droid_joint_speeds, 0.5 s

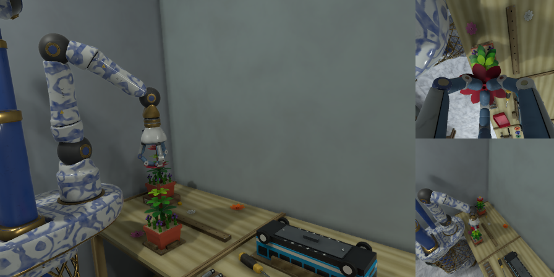R joints -6 -10 -51 135 -9 52 19, 242 -204 310, 1 1 -100, 53 -85 0, 10, tips 0 -13 132, 10 6 132, -11 6 132. Torso joints 578. Base. Camera -552 -942 599, 83 53 -18, 53 -85 -6

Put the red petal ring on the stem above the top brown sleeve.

[0.00, 0.05, -0.05, 0.00, 0.05, -0.03, -0.07, 1.00, 0.000, 0.000, 0.000, 0.000, 0.000, 0.000, 0.000, 0.000, 0.000, 0.000, 0.000, 0.000, 0.000]
